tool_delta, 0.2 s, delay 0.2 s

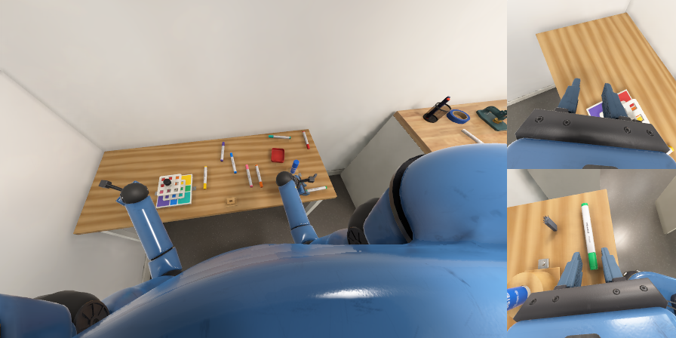R 279 839 374, 63 77 12, 19 0 -98, 37. L -539 684 285, -64 71 29, 42 0 91, 42. Base. Camera 872, 0 86 52, 100 0 0

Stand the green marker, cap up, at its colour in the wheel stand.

R496500512500500500500 L500500500
